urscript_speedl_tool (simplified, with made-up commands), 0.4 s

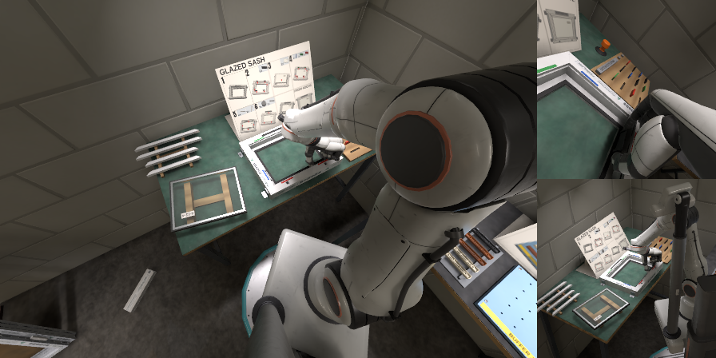R 210 660 459, 8 99 -9, 86 -3 50, 35, tips 21 27 176, 21 105 178, 9 63 96, -14 57 84, -31 59 76. Base. Camera 698, 0 87 48, 100 0 0

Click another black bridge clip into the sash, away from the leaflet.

speedl(in_tool([0.050, -0.068, -0.012, 0.05, 0.32, 0.24]), a=5)
rq_move(188)
set_thumb([0.000, 0.000, 0.000])
set_index([0.000, 0.003, 0.000])
set_middle([0.000, -0.003, 0.005])
set_ring([0.001, 0.004, 0.009])
set_little([0.001, -0.005, 0.002])
set_base([0.000, 0.000, 0.000])
